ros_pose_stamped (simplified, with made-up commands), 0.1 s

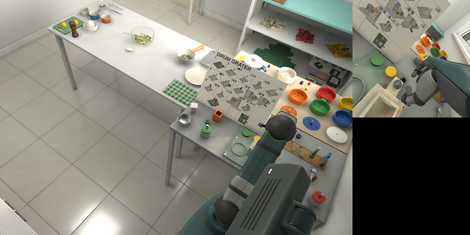R 174 -581 988, -2 11 -99, 17 -98 -11, 18, tips 16 24 106, 17 69 107, 6 44 68. Base. Camera 3 425 2150, 41 -48 -78, -69 -72 7
pose: {position: {x: 0.1738, y: -0.5808, z: 0.9876}, orientation: {x: -0.995, y: -0.087, z: 0.007, w: 0.054}}
gripper: {position: 0.0176}
thumb: {thumb_x: 0.0165, thumb_y: 0.0238, thumb_z: 0.1062}
index: {index_x: 0.0172, index_y: 0.0689, index_z: 0.1074}
middle: {middle_x: 0.0064, middle_y: 0.0440, middle_z: 0.0684}
base: {forward: 0.0000, left: 0.0000, turn_left: 0.000}

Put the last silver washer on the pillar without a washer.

pose: {position: {x: 0.1401, y: -0.6208, z: 0.9704}, orientation: {x: -0.997, y: -0.070, z: 0.014, w: 0.041}}
gripper: {position: 0.0180}
thumb: {thumb_x: 0.0175, thumb_y: 0.0238, thumb_z: 0.1062}
index: {index_x: 0.0169, index_y: 0.0691, index_z: 0.1074}
middle: {middle_x: 0.0064, middle_y: 0.0430, middle_z: 0.0734}
